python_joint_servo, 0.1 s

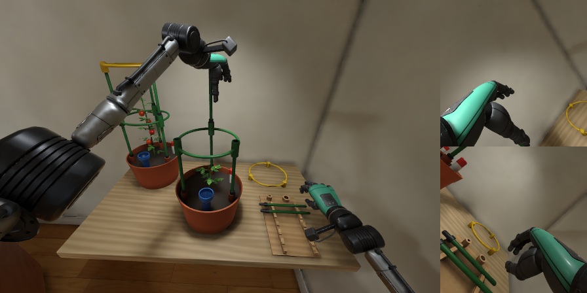R joints 0 31 7 110 12 -22 9, 582 -369 120, 67 -15 -73, 74 11 66, 20, tips 15 29 124, 24 64 126, 7 65 125, -10 40 66, -22 39 60. L joints 101 1 -44 50 46 -60 9, 740 -54 484, 40 -22 -89, -77 44 -46, 95, tips 15 9 124, 21 -101 126, 4 -102 125, -13 -103 122, -28 -101 104. Torso joints 200. Base. Head -4 19. Camera 176 -7 573, 87 -7 -49, -7 -100 1
right.servo_j([-0.003, 0.539, 0.125, 1.916, 0.217, -0.382, 0.151])
right.gripper.move(0.020)
right.move_thumb(0.015, 0.029, 0.124)
right.move_index(0.024, 0.064, 0.126)
right.move_middle(0.007, 0.065, 0.125)
right.move_ring(-0.010, 0.040, 0.066)
right.move_little(-0.022, 0.039, 0.060)
left.servo_j([1.763, 0.015, -0.761, 0.874, 0.811, -1.055, 0.156])
left.gripper.move(0.095)
left.move_thumb(0.015, 0.009, 0.124)
left.move_index(0.021, -0.101, 0.126)
left.move_middle(0.004, -0.102, 0.125)
left.move_ring(-0.013, -0.103, 0.122)
left.move_little(-0.028, -0.101, 0.104)
torso.move(0.200)
base.move(0.000, 0.000, 0.000)
head.move(-0.071, 0.331)

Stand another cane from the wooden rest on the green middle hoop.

right.servo_j([-0.060, 0.453, 0.168, 1.875, 0.224, -0.340, 0.192])
right.move_ring(-0.010, 0.040, 0.065)
right.move_little(-0.021, 0.039, 0.060)
left.servo_j([1.772, 0.009, -0.754, 0.859, 0.815, -1.052, 0.152])
left.move_index(0.021, -0.103, 0.126)
left.move_little(-0.028, -0.102, 0.104)
head.move(-0.072, 0.332)
